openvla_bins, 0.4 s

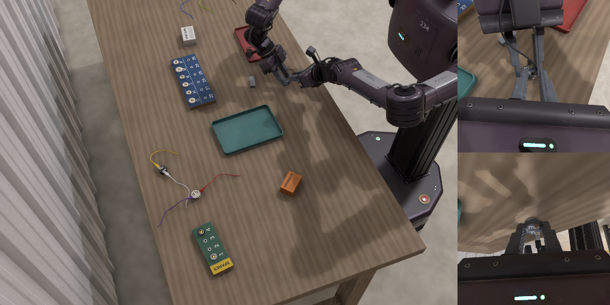R 211 -266 1786, 56 71 43, 47 -70 54, 28. L 237 -274 1753, -53 -5 85, 71 -57 41, 18. Base. Camera 1380, -4 -56 -82

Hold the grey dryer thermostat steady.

129 131 134 141 91 116 0 132 129 136 123 108 87 41 128 128 128
